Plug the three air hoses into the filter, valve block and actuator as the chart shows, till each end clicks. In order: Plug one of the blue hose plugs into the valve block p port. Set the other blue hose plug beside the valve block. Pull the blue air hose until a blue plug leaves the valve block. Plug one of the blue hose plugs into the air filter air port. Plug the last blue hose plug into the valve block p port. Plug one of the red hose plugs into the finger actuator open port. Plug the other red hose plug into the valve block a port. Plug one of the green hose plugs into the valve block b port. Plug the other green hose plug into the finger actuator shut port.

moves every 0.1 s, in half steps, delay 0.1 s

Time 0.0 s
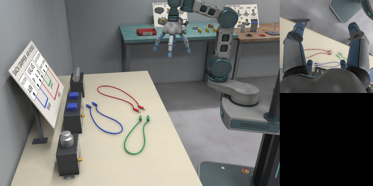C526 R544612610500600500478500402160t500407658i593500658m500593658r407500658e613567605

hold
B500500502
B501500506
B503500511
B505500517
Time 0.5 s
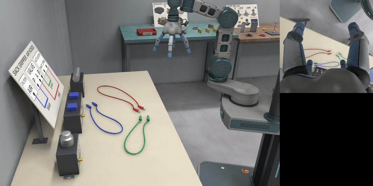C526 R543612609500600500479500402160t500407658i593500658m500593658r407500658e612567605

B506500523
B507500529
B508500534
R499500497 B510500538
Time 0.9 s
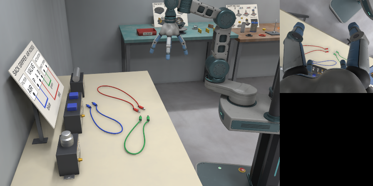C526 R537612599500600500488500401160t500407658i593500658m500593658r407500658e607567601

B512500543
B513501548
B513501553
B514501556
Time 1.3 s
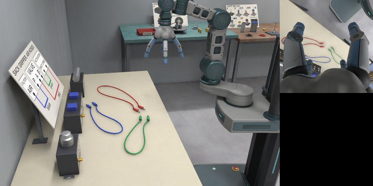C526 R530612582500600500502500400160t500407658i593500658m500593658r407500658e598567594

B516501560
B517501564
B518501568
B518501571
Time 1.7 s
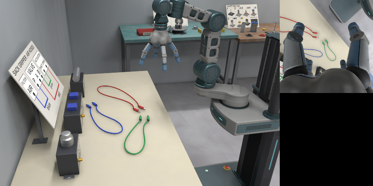C526 R524612561500600500519500402160t500407658i593500658m500593658r407500658e590567586

B519501574
B520502576
B521502579
R499500497 B521502580
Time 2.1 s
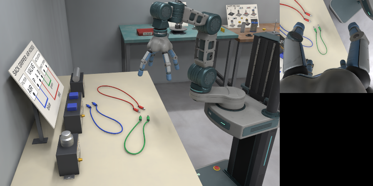C526 R522612527500600500544500410160t500407658i593500658m500593658r407500658e579567567

B521502581
B521502582
B522502583
B522502583
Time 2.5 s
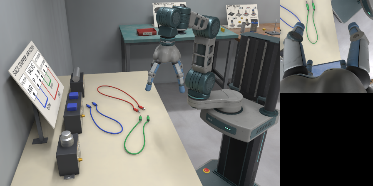C526 R529612495500600500566500425160t500407658i593500658m500593658r407500658e574567548

B522502583
R502500501 B521502583
B521502582
B521502581
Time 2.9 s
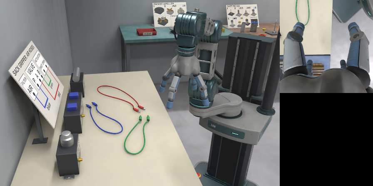C526 R544612466500600500583500444160t500407658i593500658m500593658r407500658e574567528

B521502579
B520502578
B520502576
B519502573
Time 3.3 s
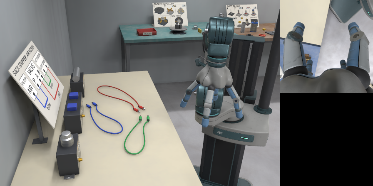C526 R562612445500600500593500463160t500407658i593500658m500593658r407500658e577567514

B518502569
B517502567
B517502564
B516502560
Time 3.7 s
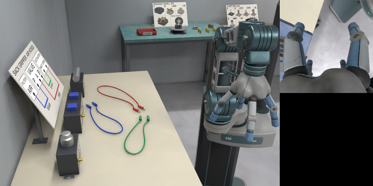C526 R587612426500600500599500487160t500407658i593500658m500593658r407500658e586567495

B514502555
B513502551
R499498502 B512502547
R498500499 B511501542
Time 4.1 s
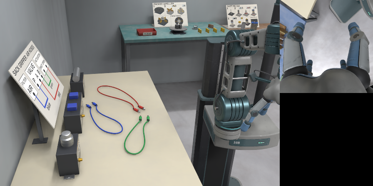C526 R606612417500600500600500503160t500407658i593500658m500593658r407500658e593567486

B510501537
B508501534
B507501529
B506501524
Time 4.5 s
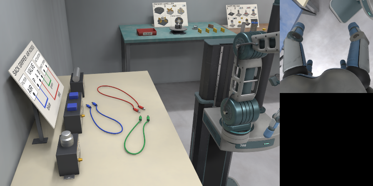C526 R619612413500600500599500513160t500407658i593500658m500593658r407500658e599567480

B504501518
R497500501 B502501512
B501501507
hold
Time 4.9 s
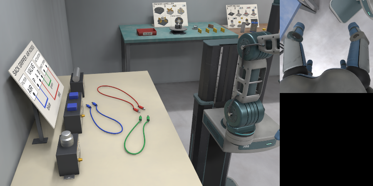C526 R623612412500600500599500517160t500407658i593500658m500593658r407500658e601567478

hold
hold
R478512520502510501500t500506500i494500500m500494500r506500500 B500500500
R457526539504520505500t500512500i488500500m500488500r512500500
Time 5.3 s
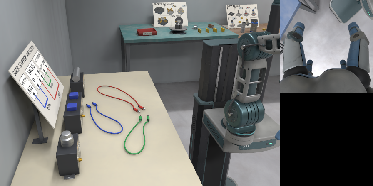C526 R622613414500600501599500514160t500408658i592500658m500592658r408500658e600567480

R436536557506534506500t500511500
R427544565507546507500t500511499i489500499m500489499r511500499
R422550569511554509500t500511500i489500500m500489500r511500500
R424550566512556507500t500511500i489500500m500489500r511500500
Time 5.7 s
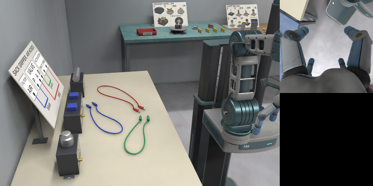C526 R609621425496600505599505488138t500422657i579500658m500579658r421500658e596568489

R443540549510546504500t500512500i488500500m500488500r512500500
R460528534506534501500t500511500i489500500m500489500r511500500e479498511
R468522525506528501500t500511500i489500500m500489500r511500500e456494499
R469520523506528501500t500512500i489500500m500489500r511500500e431492502
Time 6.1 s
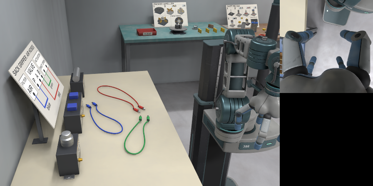C526 R597628436496599513589510456107t500438658i564500658m500564658r436500658e589568496

R466524528506530501500t500512500i489500500m500489500r511500500e429494515
R453534541507544500500t500512500i488500500m500488500r512500500e457498532
R437542555510562499500t500512500i488500500m500488500r512500500e482500543
R430544560513572498500t500512500i488500500m500488500r512500500
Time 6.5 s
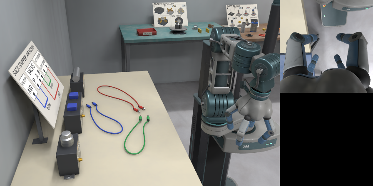C526 R587635445500598519570514430079t500453658i551500658m500551658r449500658e579567502

R427542561514574497500t500512500i487500500m500488500r512500500
R429538562512574496500t500513500i487500500m500487500r513500500
R430534560510576495500t500513500i487500500m500487500r513500500
R431530561511578493500t500506500i487500500m500487500r513500500
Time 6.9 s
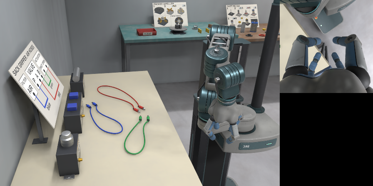C526 R572643458516596523523519405048t500469658i536500658m500536658r464500658e580567508

R431528561511578493500t500504500i494500500m500494500r506500500
R432526559508578491500t500502500i494500500m500494500r506500500
R431522561506578490500t500507498i493500497m500492497r508500497
R431520561505578492500t500501499i498500499m500498499r502500499
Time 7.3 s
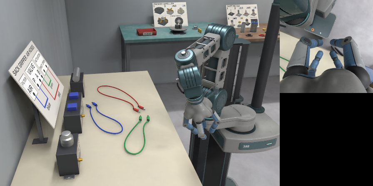C526 R558649471536592514468526409034t500474657i527500658m500527658r473500658e577567510

R434520560504578490500t500499500m500499500r501500500
R436518561502580489500
R436514561501582491500i501500501m500501501r499500501e466500533
R436512561498580492500
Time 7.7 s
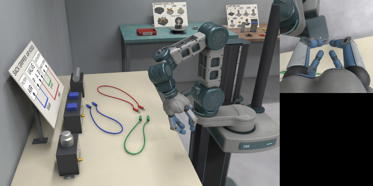C526 R544653483545589491424532443034t500474657i527500657m500526657r474500657e570567515

R438510562497580493500
R439508561495582492500
R440506559494582494500
R439504561496580495500
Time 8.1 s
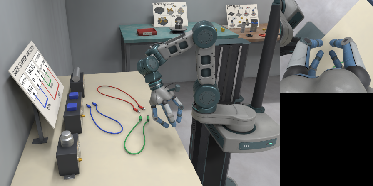C526 R532655494538586466408536488034t500473657i527500658m500527658r473500658e565567522

R440502559495580497500
R440502559494582499500
R441500560494582499500
R442500558493582500500
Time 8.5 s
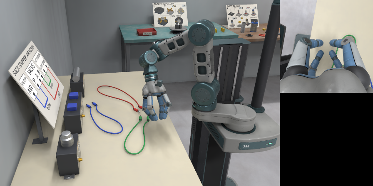C526 R517655508509583445421540547034t500473657i527500658m500527658r473500658e565568531

R441500557494582501500
R441500557494582501500e527498505
R439500556493580503500e526498493
R438500558495580504500
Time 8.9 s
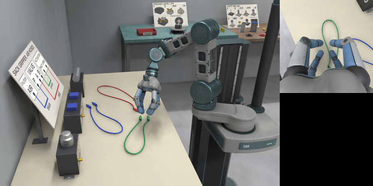C526 R504655519479581445456543579034t500473657i527500658m500527658r473500658e569567533

R437500555497580505500
R436500554497580505500
R435500556499580506500
R432500557497580508500
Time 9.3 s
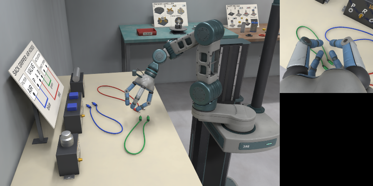C526 R488655534446578468512545588034t500473657i527500658m500527658r473500658e572567526

R432500557499580509500
R430500560501578510500
R426500558502576508500
R423506560504576509500
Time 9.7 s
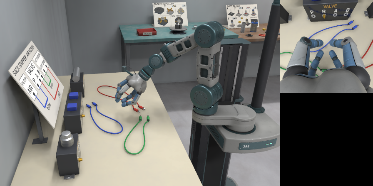C526 R473656548433574502556549567034t500473657i527500658m500527658r473500658e568567518

R421512562505574510500
R420520561507570511500
R417528561508566510500
R414534562509560508500
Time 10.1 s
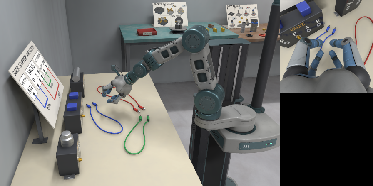C526 R458659562437569534577552537034t500473657i527500658m500527658r473500658e556570516

R415538560509554508500
R434536546508538505500
R457532527505522503500
R478518512
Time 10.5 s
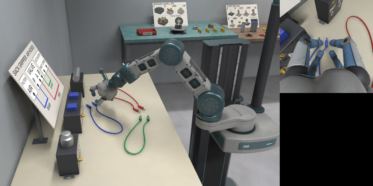C526 R443666575449565557583554512034t500473657i527500658m500527658r473500658e533584515

hold
R499500494503500499500
hold
hold
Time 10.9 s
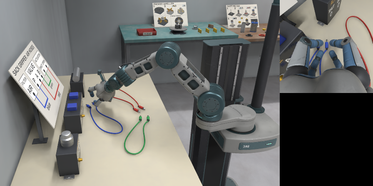C526 R442668576451564559583554511034t500473657i527500658m500527658r473500658e529587515

R490506513t500499500i501500500m500501500r499500500
R482512524
R477524533502500501500t500499500
R477534530m500501500r499500500
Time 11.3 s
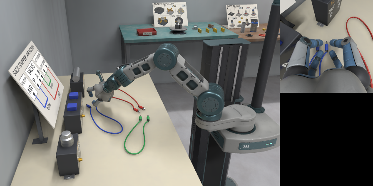C526 R439670579451564559584554511036t500473657i527500658m500527658r473500658e527589517

R485534521
R492528509
R498518503
R500514500t500505500i495500500m500494500r506500500
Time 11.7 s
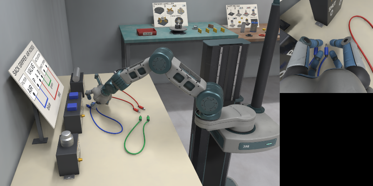C526 R436676583451564559583554511037t500472657i528500658m500528658r472500658e523595521

R502512501
R500510500t500505500i495500500
R500506500t500505500i495500500m500495500r505500500
Rt500505500i495500500m500501500r499500500
